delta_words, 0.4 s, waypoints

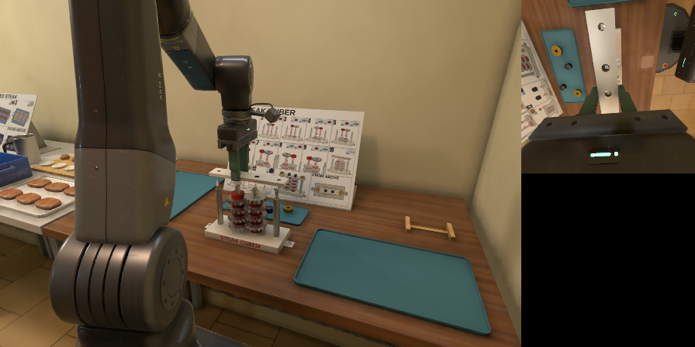R -52 270 690, 0 100 0, -39 0 -92, 36. Base. Camera 443, 0 37 93, 100 1 0

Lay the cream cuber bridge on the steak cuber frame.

R left 4 down 7 tipaway 0 close 12 B500500500
